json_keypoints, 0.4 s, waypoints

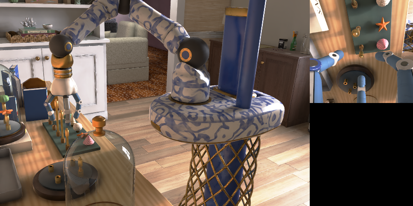R 481 -149 137, 0 1 -100, -79 62 1, 70, tips 0 -49 147, 36 20 147, -34 20 147. Base. Camera 731 856 547, -49 -81 -33, -86 51 4
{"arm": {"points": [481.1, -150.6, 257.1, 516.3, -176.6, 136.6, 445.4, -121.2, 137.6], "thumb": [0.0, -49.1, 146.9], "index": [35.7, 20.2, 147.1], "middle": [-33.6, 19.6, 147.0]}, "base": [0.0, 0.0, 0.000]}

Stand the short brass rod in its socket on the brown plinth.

{"arm": {"points": [481.3, -150.0, 257.7, 503.2, -166.2, 137.5, 459.0, -131.6, 137.9], "thumb": [0.0, -30.7, 146.9], "index": [21.0, 12.5, 147.1], "middle": [-19.9, 11.3, 147.0]}, "base": [0.0, -0.1, 0.000]}
